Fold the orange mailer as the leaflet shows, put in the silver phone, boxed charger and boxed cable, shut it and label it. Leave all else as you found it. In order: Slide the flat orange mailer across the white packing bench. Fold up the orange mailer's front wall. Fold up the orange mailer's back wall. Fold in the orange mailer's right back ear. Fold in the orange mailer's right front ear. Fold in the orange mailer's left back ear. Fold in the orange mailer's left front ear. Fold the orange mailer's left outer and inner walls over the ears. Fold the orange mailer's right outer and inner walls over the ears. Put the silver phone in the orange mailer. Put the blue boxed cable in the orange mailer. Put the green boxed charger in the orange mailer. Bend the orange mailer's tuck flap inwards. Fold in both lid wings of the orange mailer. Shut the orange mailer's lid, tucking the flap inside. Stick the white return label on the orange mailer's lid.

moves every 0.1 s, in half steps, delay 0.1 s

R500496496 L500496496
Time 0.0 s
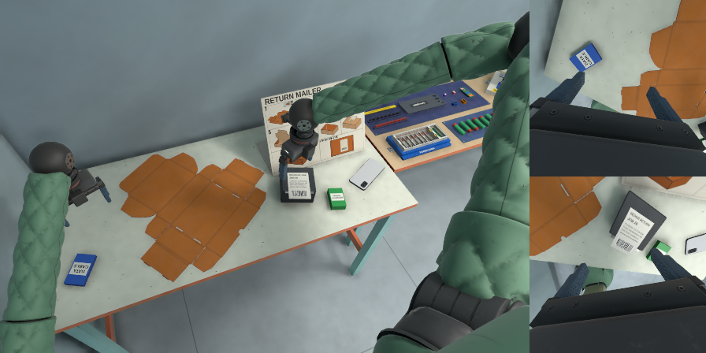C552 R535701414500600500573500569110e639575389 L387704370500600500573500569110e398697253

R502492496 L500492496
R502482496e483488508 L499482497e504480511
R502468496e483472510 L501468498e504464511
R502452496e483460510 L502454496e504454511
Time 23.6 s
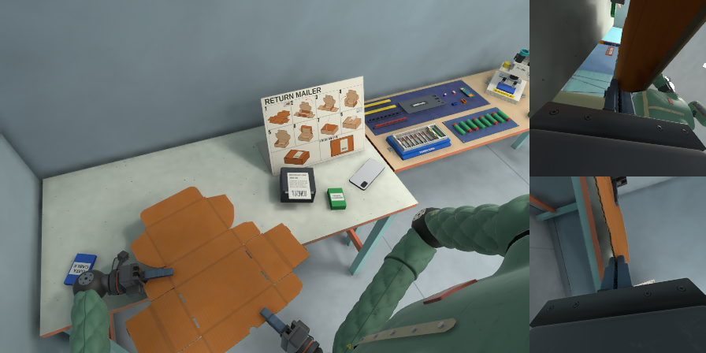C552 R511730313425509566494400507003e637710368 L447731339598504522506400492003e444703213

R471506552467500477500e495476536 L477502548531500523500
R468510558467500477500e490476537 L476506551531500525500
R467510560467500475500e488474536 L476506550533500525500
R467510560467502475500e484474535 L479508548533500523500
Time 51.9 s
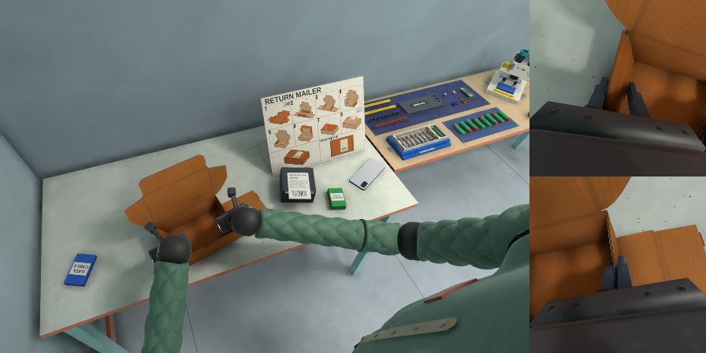C552 R477748398462575554581499558003e624715359 L434747365466582546580500560034e461714215

L504496501
hold
hold
hold
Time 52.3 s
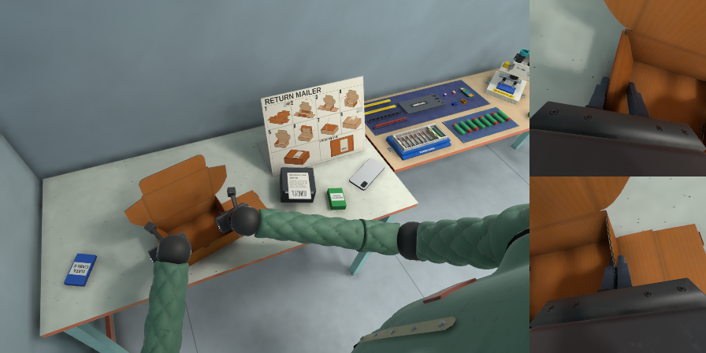C552 R477748398462575555582499558003e624715359 L434747366466582546580499560033e461714215

R502500492501496502500 L495502497499498504495
R501502490501494502500 L488506492497498505500
L479502486
L477494484497500503470
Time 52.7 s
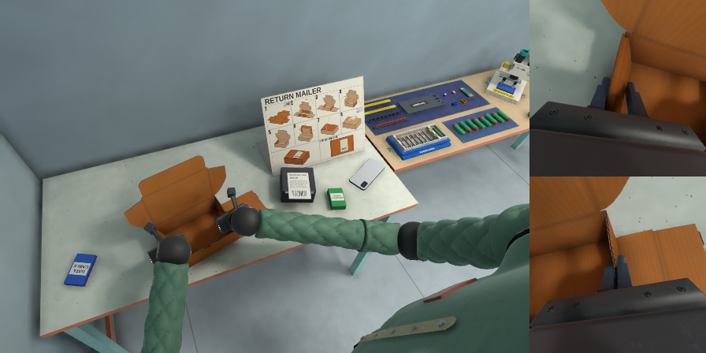C552 R477748397461575554581499559003e624715359 L433747365465582545580501560030e461714215

L484494491
L492500498497498505500
L498502501
hold
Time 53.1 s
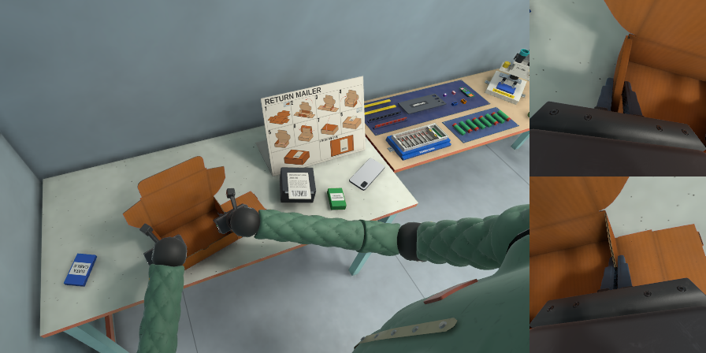C552 R477748397461575554581500559003e624715359 L432747364466582546581500559017e459713213

hold
hold
hold
hold
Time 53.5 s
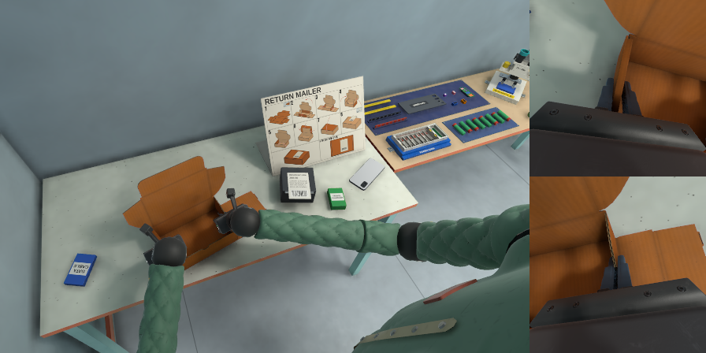C552 R477748397461575554581500559003e624715359 L431747364466582546581500559016e459713213

hold
hold
hold
hold
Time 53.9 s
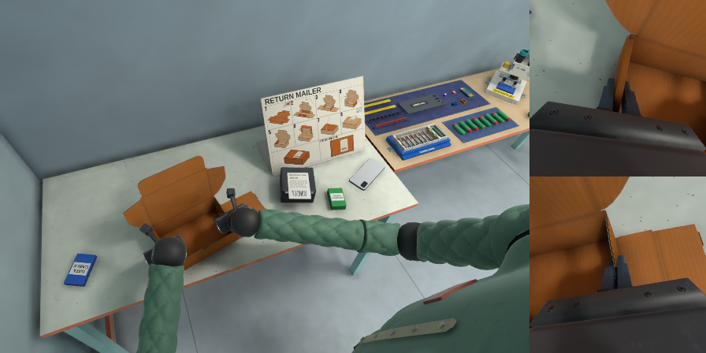C552 R477748397461575554581500559003e624715359 L431746364466582546581501559013e459713213

hold
hold
L502500501500494500500
L502498501503494495500
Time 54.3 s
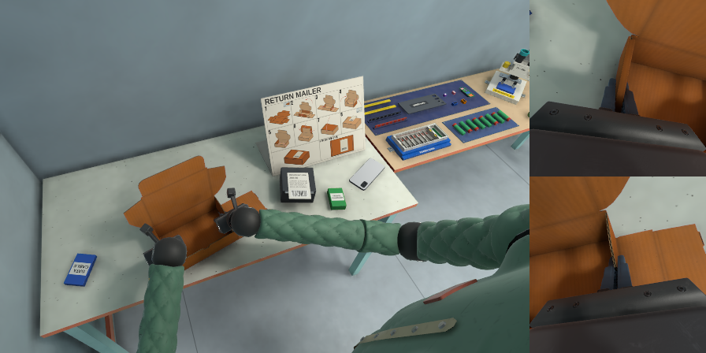C552 R477748397461575554581499559003e624715359 L431747364465582546581501559009e459713213

L501498502504496493500
L501496502506496491500
L502496501506496491500
hold
